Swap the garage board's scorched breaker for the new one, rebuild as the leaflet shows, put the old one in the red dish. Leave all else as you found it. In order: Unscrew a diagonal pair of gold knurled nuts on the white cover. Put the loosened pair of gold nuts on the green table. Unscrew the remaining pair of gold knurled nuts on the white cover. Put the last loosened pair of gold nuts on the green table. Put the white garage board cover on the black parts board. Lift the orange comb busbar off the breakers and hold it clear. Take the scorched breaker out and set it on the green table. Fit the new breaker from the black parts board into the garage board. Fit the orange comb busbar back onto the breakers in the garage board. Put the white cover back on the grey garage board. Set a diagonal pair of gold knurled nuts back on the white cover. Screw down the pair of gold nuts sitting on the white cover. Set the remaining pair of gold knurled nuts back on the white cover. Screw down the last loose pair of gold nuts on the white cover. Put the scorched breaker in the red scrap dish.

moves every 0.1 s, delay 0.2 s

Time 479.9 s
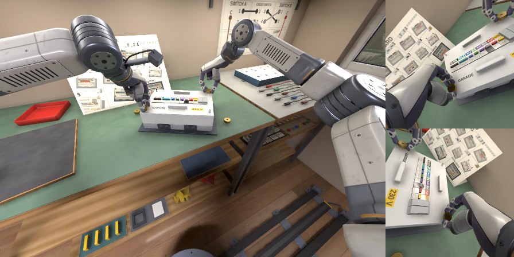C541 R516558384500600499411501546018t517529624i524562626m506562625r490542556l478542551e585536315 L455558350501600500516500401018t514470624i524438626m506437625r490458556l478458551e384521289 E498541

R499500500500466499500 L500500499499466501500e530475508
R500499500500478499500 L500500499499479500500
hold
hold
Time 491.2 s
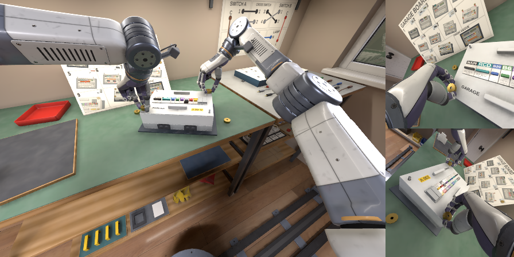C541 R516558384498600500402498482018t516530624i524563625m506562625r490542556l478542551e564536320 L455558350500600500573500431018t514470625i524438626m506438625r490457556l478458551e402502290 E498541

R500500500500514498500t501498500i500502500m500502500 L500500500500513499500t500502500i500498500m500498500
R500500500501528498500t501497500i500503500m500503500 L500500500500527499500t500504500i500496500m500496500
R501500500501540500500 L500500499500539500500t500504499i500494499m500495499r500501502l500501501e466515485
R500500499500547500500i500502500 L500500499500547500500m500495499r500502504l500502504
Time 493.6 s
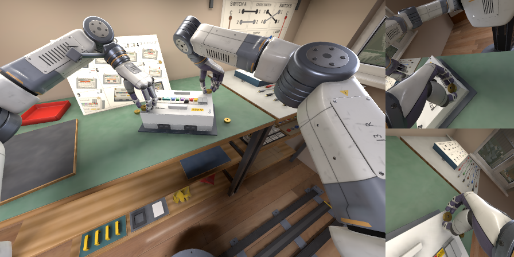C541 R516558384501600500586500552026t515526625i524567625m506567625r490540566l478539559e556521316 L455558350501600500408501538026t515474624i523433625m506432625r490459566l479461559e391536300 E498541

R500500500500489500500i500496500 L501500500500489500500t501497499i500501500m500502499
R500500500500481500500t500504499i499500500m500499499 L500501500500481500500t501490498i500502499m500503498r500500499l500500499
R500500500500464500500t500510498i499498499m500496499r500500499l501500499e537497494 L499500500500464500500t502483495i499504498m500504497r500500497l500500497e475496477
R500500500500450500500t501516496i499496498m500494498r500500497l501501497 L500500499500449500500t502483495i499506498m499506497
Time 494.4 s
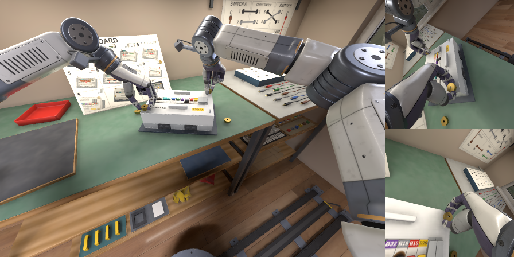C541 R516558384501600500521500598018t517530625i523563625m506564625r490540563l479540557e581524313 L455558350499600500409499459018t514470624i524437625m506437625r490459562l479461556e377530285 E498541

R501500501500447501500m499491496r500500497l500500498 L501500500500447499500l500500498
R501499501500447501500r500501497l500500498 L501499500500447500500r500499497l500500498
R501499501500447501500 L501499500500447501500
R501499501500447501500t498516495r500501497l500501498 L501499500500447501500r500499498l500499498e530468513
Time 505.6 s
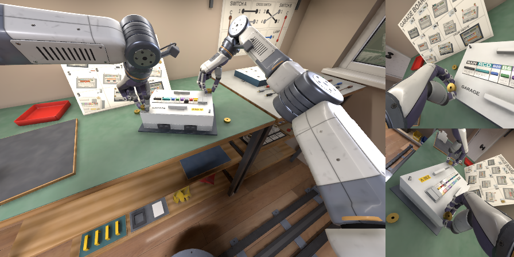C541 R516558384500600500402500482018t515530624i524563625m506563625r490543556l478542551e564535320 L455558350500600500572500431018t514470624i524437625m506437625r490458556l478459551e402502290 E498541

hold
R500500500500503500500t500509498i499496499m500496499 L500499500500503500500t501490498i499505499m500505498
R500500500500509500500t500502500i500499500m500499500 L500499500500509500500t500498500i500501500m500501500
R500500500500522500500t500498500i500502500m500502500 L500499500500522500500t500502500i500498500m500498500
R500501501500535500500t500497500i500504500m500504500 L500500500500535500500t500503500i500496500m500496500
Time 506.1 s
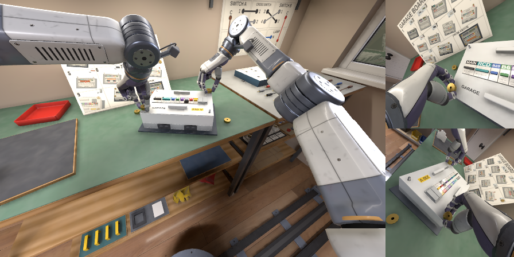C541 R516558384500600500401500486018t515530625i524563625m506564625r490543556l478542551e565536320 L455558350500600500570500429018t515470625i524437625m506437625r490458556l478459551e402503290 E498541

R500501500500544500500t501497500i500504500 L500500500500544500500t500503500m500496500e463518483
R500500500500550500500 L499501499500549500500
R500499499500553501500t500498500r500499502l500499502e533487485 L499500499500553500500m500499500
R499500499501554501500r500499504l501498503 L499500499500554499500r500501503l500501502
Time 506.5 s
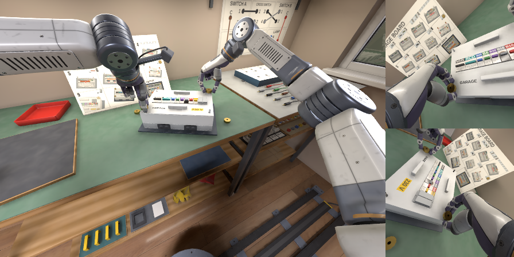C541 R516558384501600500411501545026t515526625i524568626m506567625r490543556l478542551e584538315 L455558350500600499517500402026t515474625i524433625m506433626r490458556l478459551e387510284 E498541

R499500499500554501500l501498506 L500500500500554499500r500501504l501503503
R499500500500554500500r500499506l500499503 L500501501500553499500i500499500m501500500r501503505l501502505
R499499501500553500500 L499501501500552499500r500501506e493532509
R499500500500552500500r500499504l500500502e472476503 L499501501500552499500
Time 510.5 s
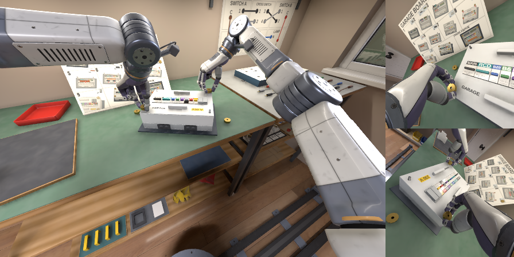C541 R516557384500600500402500482018t516531625i525564625m506563625r490542556l478541551e564536320 L455557350501600500573500431018t514470625i524438626m506437626r490459557l478459551e401505291 E498541

R500499499500504500500t499511497i498493499m500495498 L500500499500503500500t502487497i499507498m500506498
R500501499500509500500t500503499i500498499m500498499r500499500 L500501499500509500500t500496499i500502499m500502499
R500501499500522500500t500499500i500502500m500501500 L500501499500522500500t500501500i500499500m500499500r500501500
R500501500500535500500t501497500i500504500m500503500 L500501500500535500500t499503500i500497500m500496500e471512487
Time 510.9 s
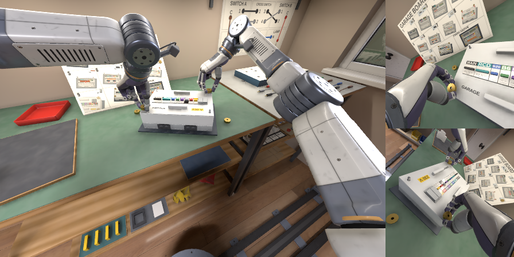C541 R516558384500600500401500488019t515530625i524564626m506564625r490543556l478541551e567537320 L455557350500600500569500428018t515471625i524437626m506437626r490457556l478458551e400505291 E498541

R500501500500545500500t501496500i500505500m500505500 L500501500500545500500t499506500i499495500m500495500r500501501l500501501
R500500499500550500500 L500501499500550500500t500505499i499494499m500494499r500501502l500502504
R499500499500553501500i500501500m500501500r500499502l500499501 L499501499500553500500t501502499i500497499m500498499r500501506l500501503e464529482
R499500499501554501500t499499500r500499504l501497503 L499500500500554499500i500499500r500501505l501501505
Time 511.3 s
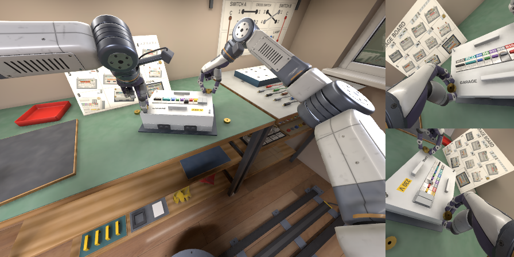C541 R516558384501600500407501536026t516527625i525568626m506568625r490542556l478541551e580539317 L455558350500600499527500404027t514475625i524433626m506432626r490459556l478459551e390510287 E498541

R499500499500553500500i499499500l501498505e506478492 L500500500500553499500t501498500i500501500m500501500
R499500500500553500500r500499506l500499503 L500500501500553499500r500500502
R499500501500552501500l500500502 L499500501500552499500r500500502l500500502e493532509
R499500501500552501500r500499504l500500502 L499501501500552499500r500500502
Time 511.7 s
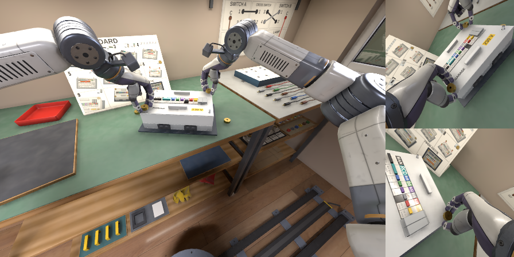C541 R516558384501600500466501594028t515525625i524568626m506568625r490541561l479539555e588531312 L456558350499600499445499417028t515475624i524432625m506431625r490460562l479460556e377524282 E498541

R500500501500553500500e464480506 L499501501500553499500r500500502l500500502
R500500500500554500500r500500502 L500500500500554500500r500500502
R500499500500554500500l500500502 L501500500501554500500r500500502
R500500500499554500500e445493508 L501501500500554500500e532506532
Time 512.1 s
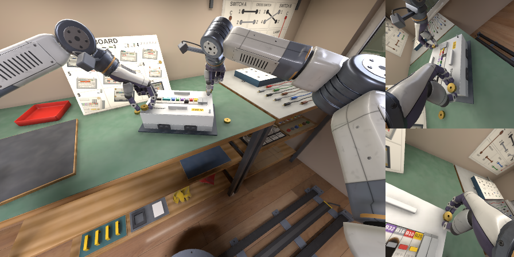C541 R516558384500600500539500592028t515525625i524568626m506568625r491540565l478539557e575524315 L455558350500600499403500476028t515474624i524432625m506431625r490460565l478460559e380534290 E498541

R499500499499547499500e449493503 L500501501500547500500l500501501
R499500499500527499500l501500501 L500500500500527500500
R500500499500509500500 L500500499500509500500
hold
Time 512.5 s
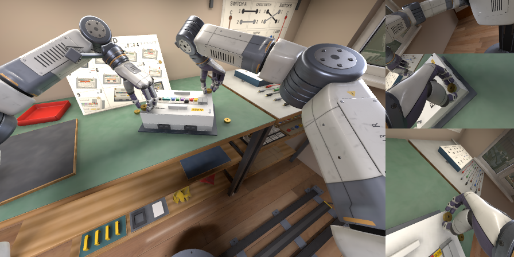C541 R516558384500600500584500554028t515525625i524568626m506568625r491540566l478539559e560522316 L455558350500600500406500535028t515474624i524432625m506431625r490460566l478461559e389536299 E498541

L501500500l501500500
R499500500
R499500500
Rt500507500i500494500m500495500 Lt500495500i500504500m500504500
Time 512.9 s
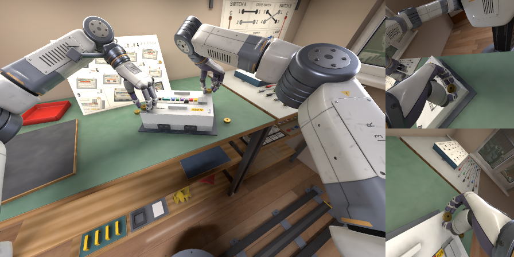C541 R516558384500600500585500552028t515525625i524568626m506568625r491540566l479539559e557522316 L455558350500600500407501538028t515474624i524432625m506431625r490460566l479461560e391536300 E498541

R500500500500499500500 L500500500500499500500
R500500500500498500500t500507500i500494500m500495500 L500500500500498500500t500495500i500504500m500504500
R501500500500497500500t500501499i500499500m500495500 L500500500500497500500t500500499i500504500m500504500
R501500500500494500500t500507498i499497499m500498499 L501500500500494500500i500504500m500504500
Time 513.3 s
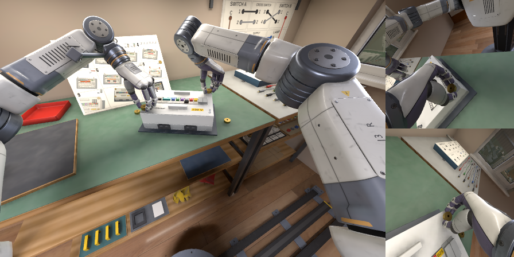C541 R516558384500600500585500553020t515528625i524564626m506564626r491540566l479539559e557522317 L455558350500600500407500537022t515472625i524436625m506435625r490460566l479461560e391536300 E498541

R500500500500488500500t501514496i499494498m500496498r499500498l500501498 L501500500500487500500i500502500m500499500
R500500500500476500500t501520494i498491497m499494497r500500497l500500497 L500499500500476500500t501492499m500500499
R500499500500459500500e541499494 L499498500500459501500t502485497i499502499m500503499r500500497l500500498e473494474
R501498501500447500500m500493497r500500497l501500498 L500498500500447501500t502485497i499504498m500505498
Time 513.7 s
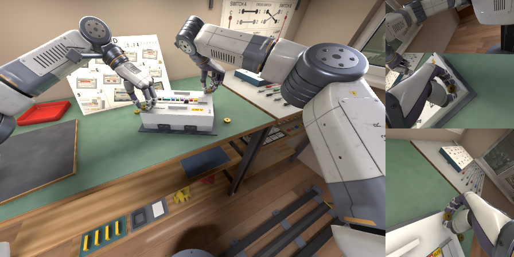C541 R516558384500600500573500568018t515530625i524563626m506563625r490540564l479539557e563522316 L456558350500600499402500518022t515473624i524438626m506436625r490460566l479461560e387536297 E498541

R501497500500443500500r500500497l501501498 L501497500501443500500t502488497i499505498m500506498l501500497
R501497500500444501500l501501498e544515491 L501497500501445499500t502488497i499507498m500507497r500500497l501499497e482482472
R501497500500446501500r500500497l500500498 L501497500501446499500t502486496i499507498
R501498500500447501500 L501497499500447499500t502485496i499508498r500500497l500500498
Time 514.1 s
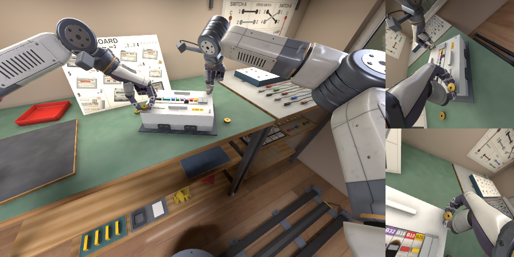C541 R516558384501600500515500599018t515530625i523563626m506563625r490540561l479540555e578524314 L455558350499600500412499453019t515470624i524437625m506436625r490460563l479461557e379533288 E498541

R500500500500448501500t501517495r500501497l500500498 L501498500500447499500r500500497l500500498
R500500501500448501500 L500500501499447500500l500500498e516472504
R501500501500447500500 L500500500499447501500r499499497l500499498
R501500501500446500500i499491497r499501499l500501499 L500500500500446501500
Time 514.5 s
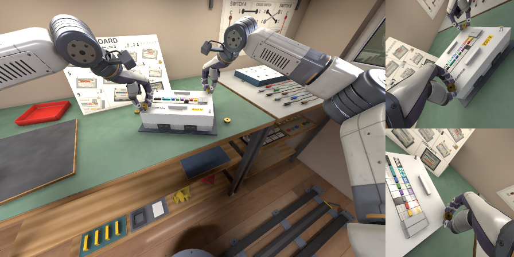C541 R516557384501600500436501577018t515530624i523563626m506563625r491541558l479540553e589534312 L455557350501600500476500403018t514470624i524437625m506437625r491460559l479460554e379521283 E498541

R500501500500448500500 L500501500500448501500e537471518
R500501500500455501500 L500500501500454501500r500499499l500499499
R500500500500461500500r500501499l500501499 L500499500499461500500
R500500500500465500500 L500500500499465500500
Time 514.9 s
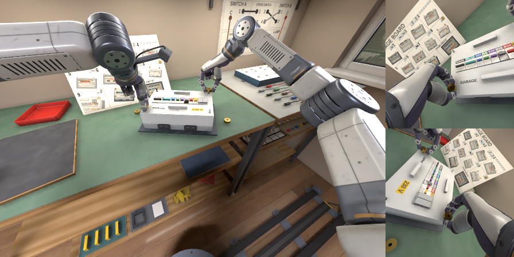C541 R516557384500600500401500516018t515530624i524563625m507563625r490542557l479541552e577538318 L455557350500600500546500411018t515470624i524437625m506437625r490459557l479459552e392510289 E498541

R499499500500477500500 L499501500499477501500t503485496r500499499l500499499
L500500499499490501500
hold
L500500499500500500500
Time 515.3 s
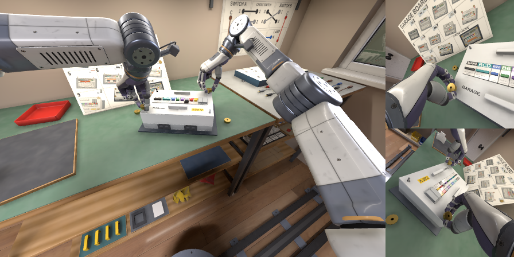C541 R516557384499600499402499483018t514530624i524563625m507563625r490542556l478542551e564536320 L455557350500600500572500431018t515470624i524437625m506437625r490458556l478458551e400508293 E498541

hold
hold
hold
R500493500 L500493500500501500500e501495497
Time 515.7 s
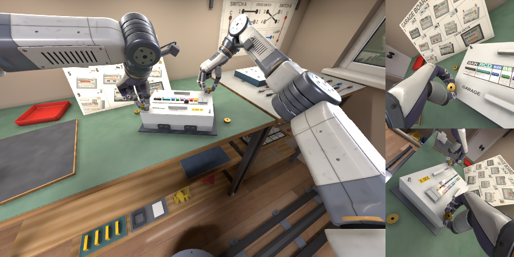C541 R516557384500600500402500483018t514530624i524563625m507563625r490542556l478542551e563536320 L455557350500600500573500432018t515470624i524437625m506437625r490458556l478458551e400507293 E498541

R501487500500502500500 L500486500500503500500e500493494
R503484499500508500500 L496483499500510500500
R508486499500515499500e527497494 L491486499500518500500
R518491499501522500500e547501492 L480492498500526500500
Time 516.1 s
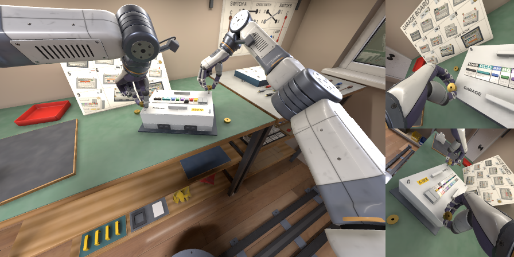C541 R517553384500600500401500487018t514530624i524563625m507563625r490542556l478542551e564533320 L455552350500600500569500427018t515470624i524437625m506437625r490458556l478458551e399506291 E498541

R527497498500527500500 L471497497500531500500
R534503496500532501500t503517495m499492496r500501500 L465502495500536499500
R535506497500536500500 L465506496500539499500
R530513497500537500500 L470513496500540500500e459536467
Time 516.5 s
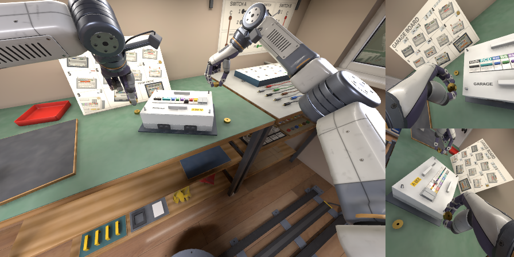C541 R527551383500600500403500524018t515530624i524563625m506563625r490542556l478542551e584535315 L444551349500600500532500405018t515470624i524437625m506437625r490458556l478458551e382514281 E498541

R521520498500537500500 L478520497500541500500e469534473
R513530499500537501500 L486528499500541500500e477532480
R505537500500536501500 L493535500501539500500
R501539500500529500500 L497537500501533500500
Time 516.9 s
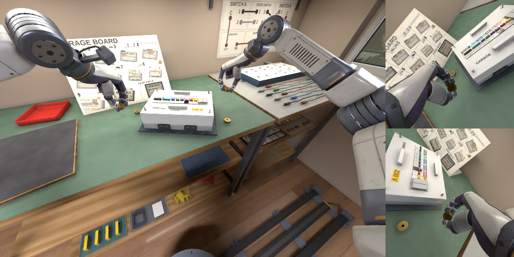C541 R536559382500600500429500570017t516530625i524563625m506562624r490543556l478542551e602539306 L435559348500600499475499403018t515470624i524437625m506437625r490458556l478458551e368528270 E498541

R500535499500520500500e508506495 L499535500500524500500
R500527499500510500500e505505497 L500529500500513500500
R501520500e503507499 L500523499500505500500
R500515500e501505500 L500517499t502486496i498509497r500499500
